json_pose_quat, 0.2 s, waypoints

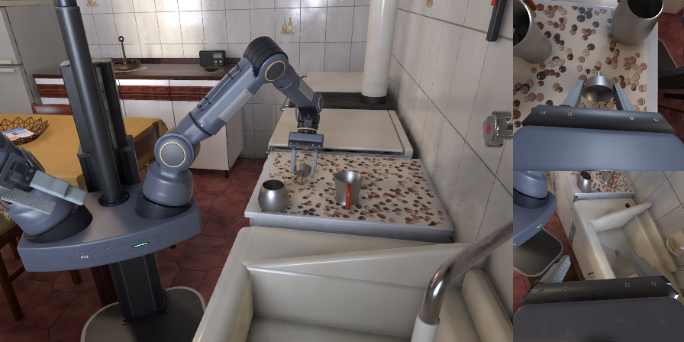R 460 -19 291, -15 71 -68, 71 56 42, 110. L 64 589 44, 41 -30 -86, -55 -83 3, 54. Camera 999 117 560, -85 28 -44, 33 94 -3
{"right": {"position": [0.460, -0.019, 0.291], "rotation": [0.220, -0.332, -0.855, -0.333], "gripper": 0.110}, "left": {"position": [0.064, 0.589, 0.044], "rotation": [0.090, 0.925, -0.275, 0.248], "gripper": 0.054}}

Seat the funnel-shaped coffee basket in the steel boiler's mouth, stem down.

{"right": {"position": [0.460, -0.020, 0.291], "rotation": [0.219, -0.332, -0.855, -0.333]}, "left": {"position": [0.063, 0.590, 0.049], "rotation": [0.065, 0.966, -0.211, 0.133], "gripper": 0.049}}
